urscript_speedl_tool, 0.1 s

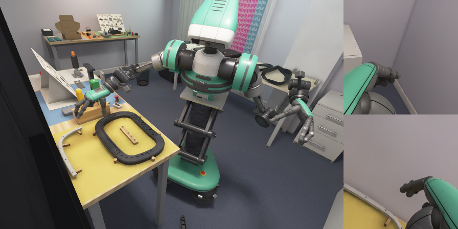R -323 485 663, -26 94 -23, -71 -35 -61, 96, tips 15 -12 123, 24 105 124, 6 106 125, -10 40 67, -21 39 61. L 455 381 511, -72 59 -37, -46 0 89, 96, tips 15 12 123, 21 -106 124, 4 -106 125, -13 -107 122, -28 -104 102. Base. Camera 656, 5 56 82, 100 -8 0

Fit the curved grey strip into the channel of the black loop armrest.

speedl(in_tool([-0.028, 0.060, 0.114, 0.21, -0.01, 0.09]), a=5) # right
rq_move(0) # right
set_thumb([0.000, 0.000, 0.000]) # right
set_index([0.000, 0.000, 0.000]) # right
set_middle([0.000, 0.000, 0.000]) # right
set_ring([0.000, 0.000, 0.000]) # right
set_little([0.000, 0.000, 0.000]) # right
speedl(in_tool([0.000, 0.000, 0.000, 0.00, 0.00, 0.00]), a=5) # left
rq_move(0) # left
set_thumb([0.000, 0.000, 0.000]) # left
set_index([0.000, 0.000, 0.000]) # left
set_middle([0.000, 0.000, 0.000]) # left
set_ring([0.000, 0.000, 0.000]) # left
set_little([0.000, 0.000, 0.000]) # left
set_base([0.000, 0.000, 0.00])
